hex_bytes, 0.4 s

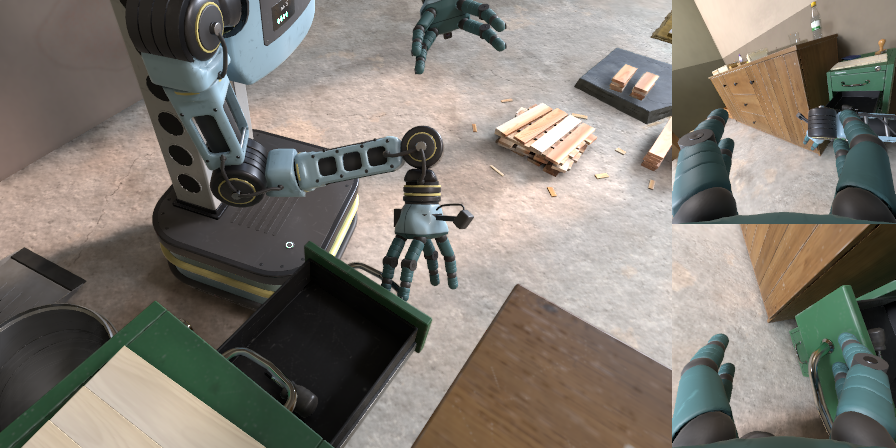R 143 682 442, 0 71 -71, -74 -48 -48, 112, tips 19 -66 131, 19 65 131, -19 65 132, -19 -66 131. L 201 430 734, 8 7 -99, -96 29 -6, 112, tips 19 66 131, 19 -66 131, -19 -66 131, -19 66 131. Camera 1135, 1 77 64, 100 -1 0

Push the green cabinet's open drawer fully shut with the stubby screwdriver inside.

7FDB5DA4E7FF7FF8010008008008008008107F780080E7F780080080080380680C7FE800800000800800800800800800800800800800800800
